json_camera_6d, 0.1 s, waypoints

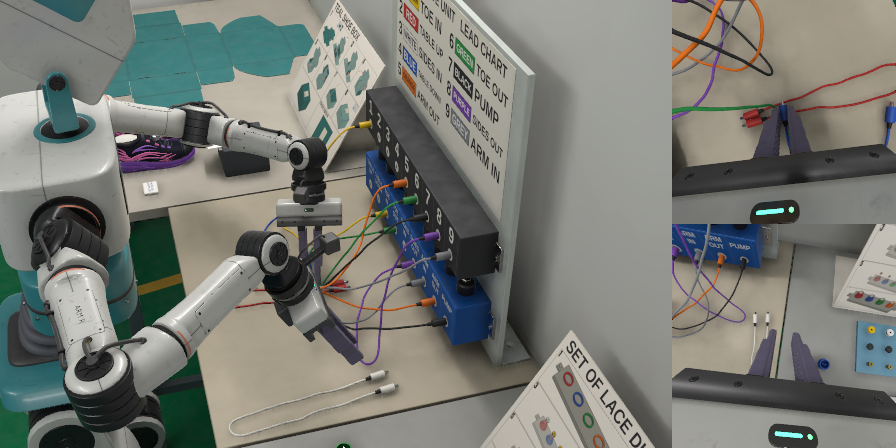R 23 200 1475, 50 62 61, 26 56 -78, 26. L -49 114 1852, 2 97 23, -100 2 0, 13. Base. Camera 2047, -2 -81 -58
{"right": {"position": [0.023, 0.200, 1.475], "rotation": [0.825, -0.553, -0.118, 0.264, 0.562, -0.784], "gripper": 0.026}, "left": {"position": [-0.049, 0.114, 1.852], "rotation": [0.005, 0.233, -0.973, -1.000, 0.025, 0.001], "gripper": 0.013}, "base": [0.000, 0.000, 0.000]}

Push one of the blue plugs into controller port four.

{"right": {"position": [0.023, 0.200, 1.475], "rotation": [0.824, -0.553, -0.119, 0.263, 0.561, -0.785], "gripper": 0.026}, "left": {"position": [-0.049, 0.045, 1.820], "rotation": [0.219, 0.214, -0.952, -0.969, 0.162, -0.186], "gripper": 0.000}, "base": [0.000, 0.000, 0.000]}
